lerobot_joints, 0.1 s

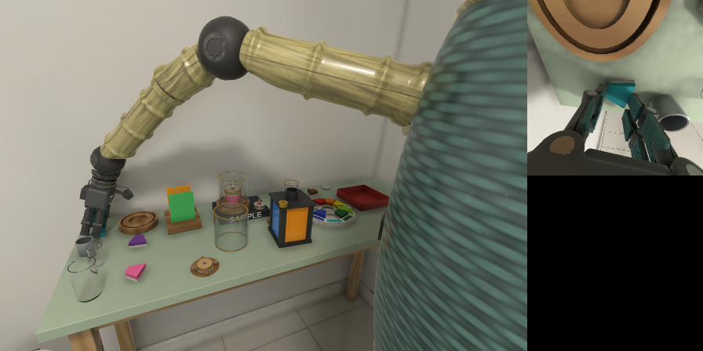R joints 109 -16 3 58 21 -34 134, 985 88 36, 23 25 -94, -73 69 0, 37. Torso joints 663. Base. Camera 167 350 474, 53 -77 -35, -82 -57 2
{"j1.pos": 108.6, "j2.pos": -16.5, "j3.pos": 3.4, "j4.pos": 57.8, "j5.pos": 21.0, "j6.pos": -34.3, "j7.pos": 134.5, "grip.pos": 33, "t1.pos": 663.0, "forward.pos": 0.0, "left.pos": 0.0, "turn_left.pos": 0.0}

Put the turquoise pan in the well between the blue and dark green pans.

{"j1.pos": 109.3, "j2.pos": -16.5, "j3.pos": 3.5, "j4.pos": 58.3, "j5.pos": 21.1, "j6.pos": -34.5, "j7.pos": 134.5, "grip.pos": 27, "t1.pos": 663.1, "forward.pos": 0.0, "left.pos": 0.0, "turn_left.pos": 0.0}
